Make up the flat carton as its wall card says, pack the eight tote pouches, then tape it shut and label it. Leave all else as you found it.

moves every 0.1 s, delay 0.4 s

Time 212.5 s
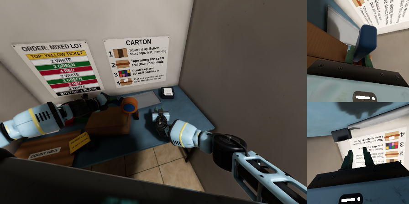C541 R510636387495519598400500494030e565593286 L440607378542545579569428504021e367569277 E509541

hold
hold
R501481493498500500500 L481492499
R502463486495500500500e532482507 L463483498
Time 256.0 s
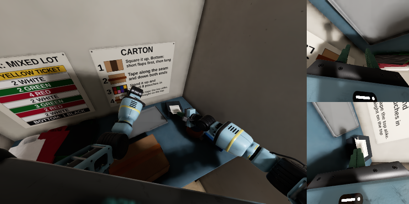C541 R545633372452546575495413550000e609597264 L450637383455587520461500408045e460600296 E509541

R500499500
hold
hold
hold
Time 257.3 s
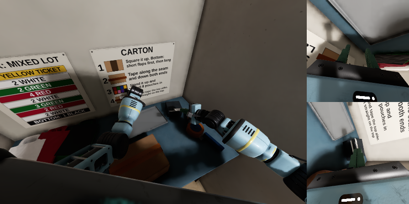C541 R546621367452546575495414550000e615593261 L450637383455587519461500408045e460600297 E509541

R461486468499471500500 L488496502502500496500
R460483466499469500500 L488495503502500496500
R460481464500467500500 L486495503501500497500
R460481463500466500500 L484495503501500498500
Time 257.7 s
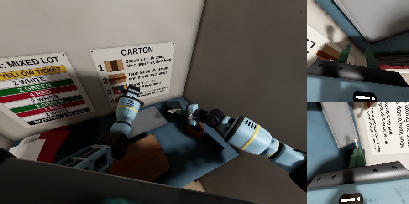C541 R534619358434547558480414547000e616587265 L447636384461589522461505408045e458601296 E509541

R462483463499466499500 L484495503
R464484464499467499500 L484495503
R466487464499467499500 L482495502499500501500
R467492464499467499500 L482495502499500502500
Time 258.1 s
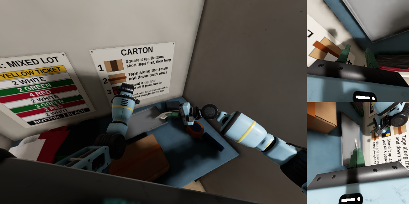C541 R517612344415548522461414534000e610587271 L441633385466591524461509408045e455602297 E509541

R468496465500467499500e458492524 L482495502499500503500
R469501466500467499500e454491523 L482495502498500504500
R471507467499467499500e448493520 L482494502497500505500
R472516468499467499500e443495516 L482495502497500506500
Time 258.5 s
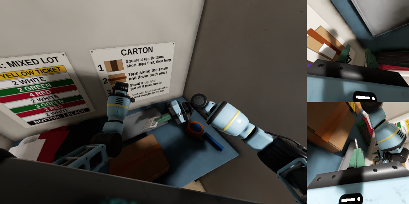C541 R502606328416549479448415512000e596585282 L434631386465591524461509408045e451601298 E509541

R476518473499471499500e445493511 L483494502498500507500
R486512484500482499500e465494506 L490496501
R496504495 L497498500499500501500
R501501499500500500500
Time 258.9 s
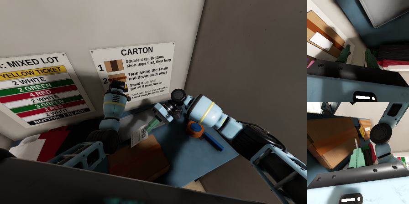C541 R489607314436550441448416486000e574582291 L426629387460589521461504408045e448599301 E509541

R501500500
hold
L500501500
hold
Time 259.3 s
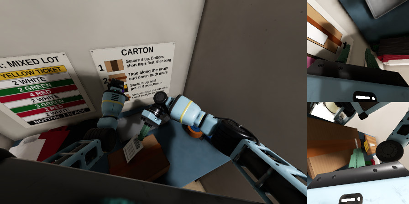C541 R483611308451550429451416475000e565581292 L423628387455587519461500408045e447598302 E509541

R500500501 L501501500
hold
L500501500
hold
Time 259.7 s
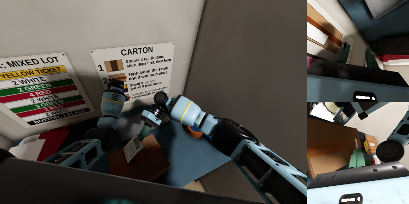C541 R483611308451550429451416475000e565581292 L423628387455587519461500408045e447598301 E509541

hold
R500508498
R500519496
R502526496
R504525499501499500500
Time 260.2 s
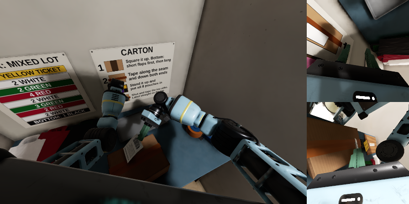C541 R483611308450550429451416475000e565581292 L423628387455587519461500408045e447598301 E509541

R506523502
R508522503
R508520503
R507517503500500500512
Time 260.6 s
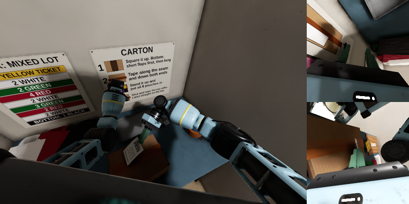C541 R484619307451550429451416475000e564585291 L423628387455587519461500408045e447598301 E509541

R504512502
R502506501
R504500503501500498500
R511497506502500496500
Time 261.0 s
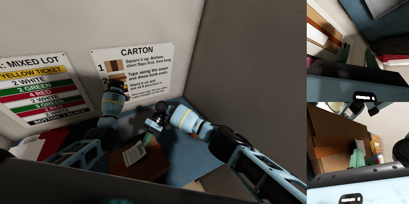C541 R487628308451550429452416474001e563588289 L423628387455587519461500408045e447598301 E509541

R514494508503500495500
R513493507503500494500e511487505
R509491505504500491500
R503489502506500489500
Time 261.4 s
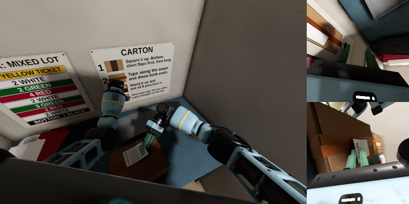C541 R489630309452552429450418474012e564587290 L423628387455587519461500408045e447598301 E509541

R500491500505500491500
hold
hold
hold
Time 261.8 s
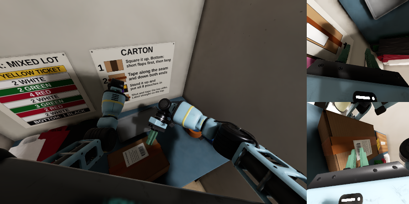C541 R494627312458561432441425469012e567581292 L423628387455587519461500408045e447598301 E509541

hold
hold
hold
hold
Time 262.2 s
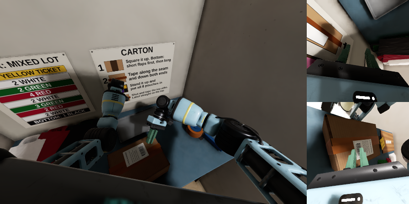C541 R494625312462565434437430467012e568580293 L423628387455587519461500408045e447598301 E509541

hold
R483504490504500493488
R469509482507500487500
R475518486505500490500
R491524495
R500518500
R501506501
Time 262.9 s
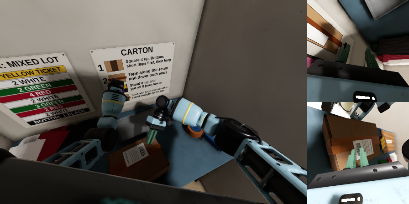C541 R487627308468571438431438464000e563579293 L423628387455587519461500408045e446598301 E509541

R500501500501500500500
hold
R500500500
hold
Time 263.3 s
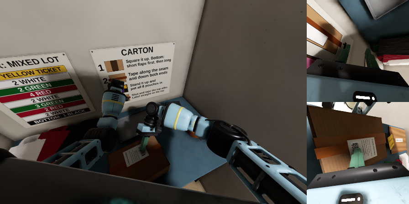C541 R485634307470573438429440463000e560582292 L423628387455587519461500408045e446598301 E509541

hold
hold
R501500501
hold
hold
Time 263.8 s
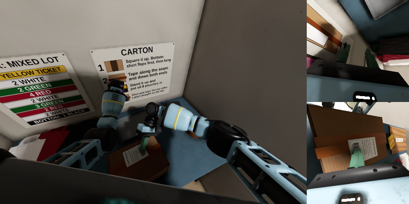C541 R485634307471574439429441463000e560582292 L423628387455587519461500408045e447598301 E509541

hold
R499502500
R499504500
R499504500
hold
R499503500500500500500
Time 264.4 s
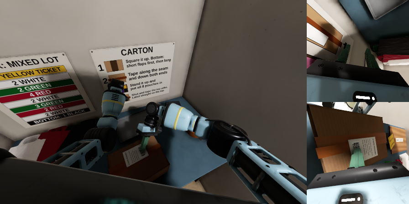C541 R485634307470574439429441463000e560582292 L423628387455587519461500408045e447598302 E509541

hold
R499501500
R501489500
R499477499
R484478492e495489504
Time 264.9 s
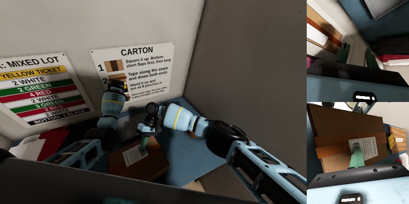C541 R485634307470573439429440463000e560582292 L423628387455587519461500408045e447598302 E509541

R469492484e482495501
R476513487e482506496
R493528496e489513494
R502522501
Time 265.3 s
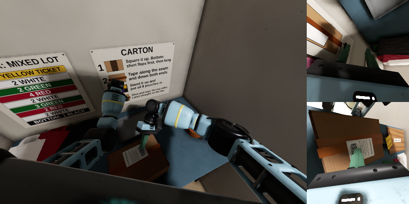C541 R482627306470574439429440463000e560579293 L423628387455587519461500408045e446598301 E509541

R502506500
R502489501
R499477500
R484478493
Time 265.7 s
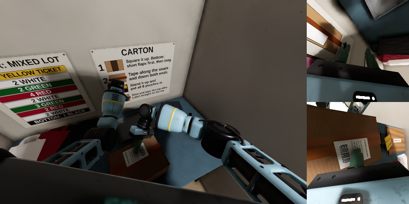C541 R477634303470573438429440463000e554582292 L423628387455587519461500408045e447598302 E509541

R470492484
R476513487
R492527496
R502522501
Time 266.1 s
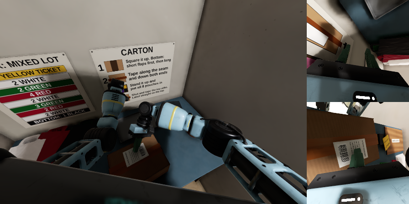C541 R474628302470573439429440463000e554579293 L423628387455587519461500408045e446598301 E509541

hold
hold
hold
hold
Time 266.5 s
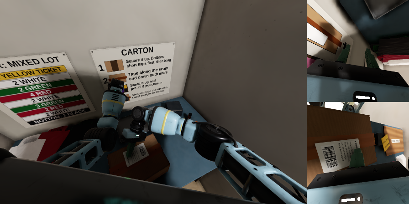C541 R468634299470573438429440463000e549583291 L423628387455587519461500408045e447598302 E509541

R503485501e507490505
R505467503500500499540e512482509
R508457505500500500540e514479510
R512459506500500500540
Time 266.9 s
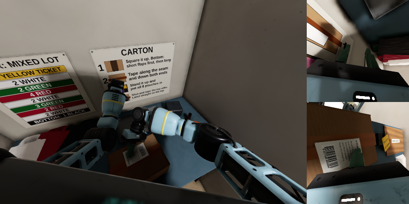C541 R468634299470573439429440463000e549583291 L423628387455587519461500408045e447598302 E509541

R514458507500500500540
R513462507499500500540
R508477504500500500528
R502492501
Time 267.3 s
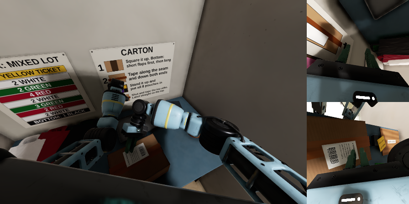C541 R473616301470574439429441463035e554575294 L423628387455587519461500408045e447598302 E509541

hold
hold
hold
hold
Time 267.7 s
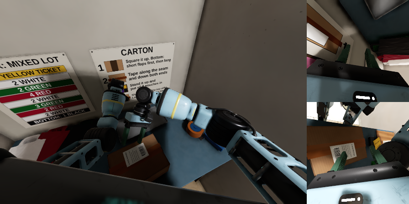C541 R475608302470574439429441463070e558571296 L423628387455587519461500408045e447598302 E509541

hold
R500501500
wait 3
R520510516506499496468 L526503491501503494492
R540520531512498493500 L552505481501507487500
R549524535514498491500e525489503 L565507475501509484500
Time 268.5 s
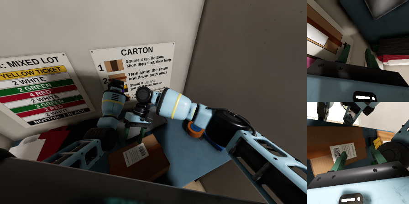C541 R475608302470574439429441463070e558571296 L423628387455587519461500408045e447598302 E509541

R546523531515498491500e523489502 L563507473501509484500
R543523528515498491500e523492500 L562508472501509484500
R538521522514498491500 L557506476500509484500e522511476
R524514513509499494500 L537504485500506490500e510507487
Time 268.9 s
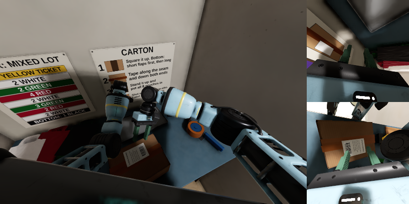C541 R488615312478583449425452454038e564568297 L440629381471593524454508412037e455604294 E509541

R509505505
hold
hold
L500500500
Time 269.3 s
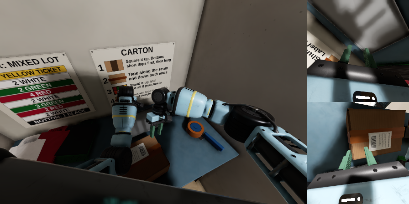C541 R504623321490593465422471445038e572566297 L462632371493596527446519418037e464610285 E509541

hold
R500499499 L501500500
L501500500
hold
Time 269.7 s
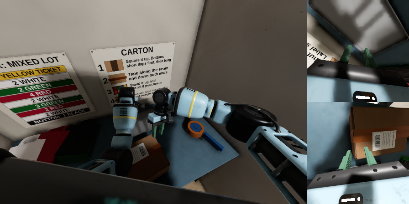C541 R504624322490593466421471445038e573566296 L463632371493596527446519418037e464610285 E509541

hold
hold
Le496501501
Le489503503
Le483504503
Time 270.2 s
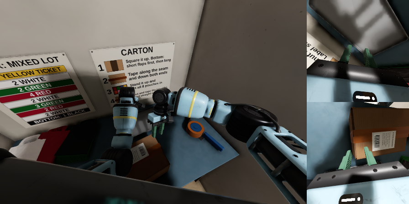C541 R504623321490593466421471445038e573566296 L463632371493596527446519418037e464610285 E509541

hold
L500499500500500499500
hold
hold
L500500500
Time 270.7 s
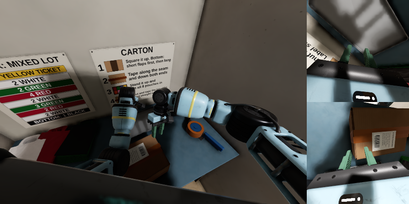C541 R504623321490593466421471445038e573565296 L463632371493596527446519418037e459611286 E509541

hold
B500500501
B500502507
B500505516
B500509526
B500512535
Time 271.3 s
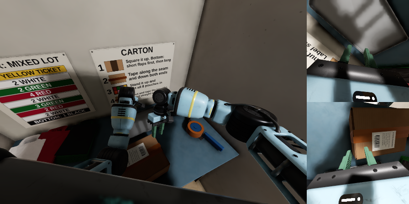C541 R504623321490593466421471445038e573566297 L463632371494596527446519418037e460611286 E509541

B500515544
R499500500 B500517552
B499520560
B499522566
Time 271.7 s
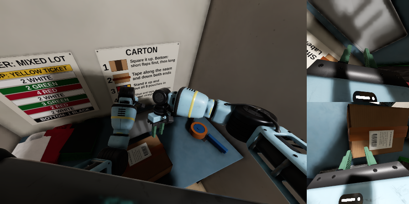C541 R504623322490593466422471445038e571566298 L463632371494596527446519418037e458611285 E508541

B499523571
B499524575
B499526579
B499527581
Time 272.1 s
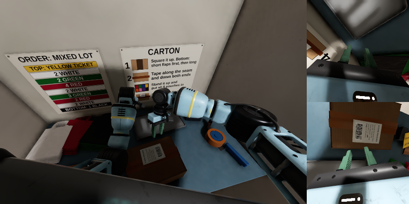C541 R504623321490593466422471445038e573566296 L463632371494596527446519418037e459611285 E508541

B499527582
B499527581
B498527581
B498526578
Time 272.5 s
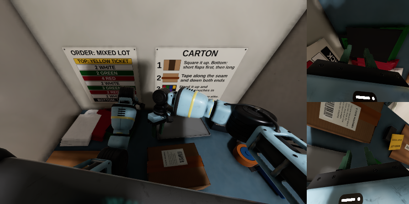C541 R504623321490593465422471445038e569566299 L463632371494596527446519418037e456611285 E508541

B499524575
B500523570
B500521563
B499519557
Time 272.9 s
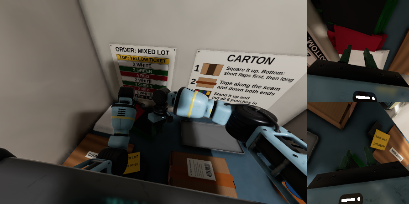C542 R504623321490593465421471445038e569566299 L463632371494596527446519418037e456611284 E509541

B499516550
B500513542
B500511532
B500508523
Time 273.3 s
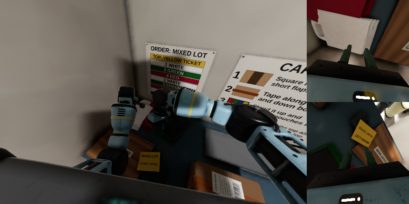C542 R504623321490593465421471445038e571566298 L463632371494596527446519418037e458611285 E509541

B500504514
hold
hold
hold
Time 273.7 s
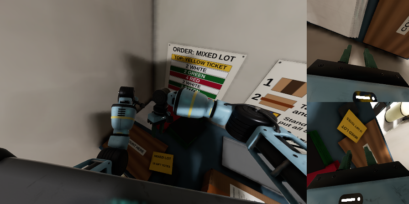C541 R504623321490593466421471445038e572566297 L463632371494596527446519418037e459611285 E509541

hold
hold
R514510508506499496500 L525500495500504493500
R529519516513498492500 L550499492500508486500e514500493
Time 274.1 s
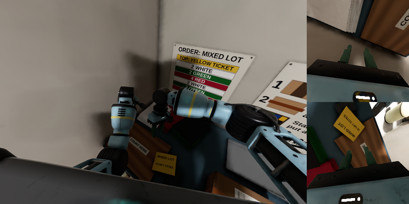C541 R504623322490593466421471445038e573566297 L463632371494596527446519418037e459611286 E509541

R537523518516497491500 L557497496500509484500e505498500
R537524518516497490500 L547495503500508486500e494496508
R541528520518496488500 L524496505499504492500e489497509
R546531522521496487500 L504499502e489500506
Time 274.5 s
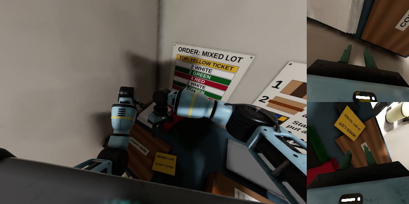C541 R510627325496596474421481442038e576565296 L473632369505596527444525421037e463611284 E509541

R549530525522496487500 L494500500
R547526524521496488500 L494500500500499499500
R529515515513498493500
R510506506
